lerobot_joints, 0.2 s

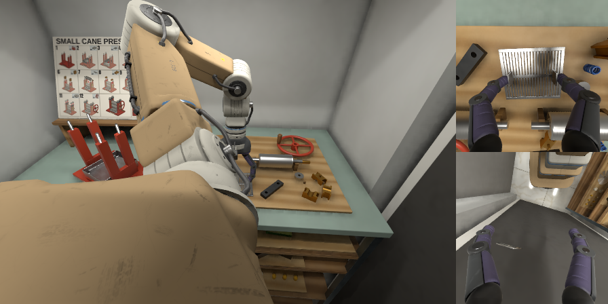R joints 161 17 -127 96 -77 61 65, 347 -216 298, 0 0 -100, 0 100 0, 126, tips 0 -74 146, 0 74 147. L joints 36 123 -58 120 -59 22 89, 144 542 35, -3 -15 -99, -98 19 0, 82, tips 0 51 146, 0 -48 147. Torso joints 395. Base. Head 80 36. Camera 45 88 479, 14 79 -59, 99 -17 0
{"right_j1.pos": 160.7, "right_j2.pos": 16.8, "right_j3.pos": -126.8, "right_j4.pos": 95.9, "right_j5.pos": -76.7, "right_j6.pos": 61.3, "right_j7.pos": 64.6, "right_grip.pos": 100, "right_thumb_x.pos": 0.0, "right_thumb_y.pos": -74.4, "right_thumb_z.pos": 146.1, "right_index_x.pos": 0.0, "right_index_y.pos": 73.6, "right_index_z.pos": 146.7, "left_j1.pos": 35.6, "left_j2.pos": 122.7, "left_j3.pos": -58.0, "left_j4.pos": 120.2, "left_j5.pos": -58.8, "left_j6.pos": 22.3, "left_j7.pos": 88.7, "left_grip.pos": 65, "left_thumb_x.pos": 0.0, "left_thumb_y.pos": 50.6, "left_thumb_z.pos": 146.2, "left_index_x.pos": 0.0, "left_index_y.pos": -48.0, "left_index_z.pos": 146.7, "t1.pos": 394.7, "forward.pos": 0.0, "left.pos": 0.0, "turn_left.pos": 0.0, "pan.pos": 80.1, "tilt.pos": 36.2}

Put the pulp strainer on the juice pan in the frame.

{"right_j1.pos": 160.7, "right_j2.pos": 16.8, "right_j3.pos": -126.8, "right_j4.pos": 96.0, "right_j5.pos": -76.7, "right_j6.pos": 61.3, "right_j7.pos": 64.6, "right_grip.pos": 100, "right_thumb_x.pos": 0.0, "right_thumb_y.pos": -74.4, "right_thumb_z.pos": 146.1, "right_index_x.pos": 0.0, "right_index_y.pos": 73.6, "right_index_z.pos": 146.8, "left_j1.pos": 35.6, "left_j2.pos": 122.7, "left_j3.pos": -58.0, "left_j4.pos": 120.2, "left_j5.pos": -58.8, "left_j6.pos": 22.3, "left_j7.pos": 88.7, "left_grip.pos": 49, "left_thumb_x.pos": 0.0, "left_thumb_y.pos": 33.3, "left_thumb_z.pos": 145.1, "left_index_x.pos": 0.0, "left_index_y.pos": -23.3, "left_index_z.pos": 143.6, "t1.pos": 394.7, "forward.pos": 0.0, "left.pos": 0.0, "turn_left.pos": 0.0, "pan.pos": 80.1, "tilt.pos": 36.2}
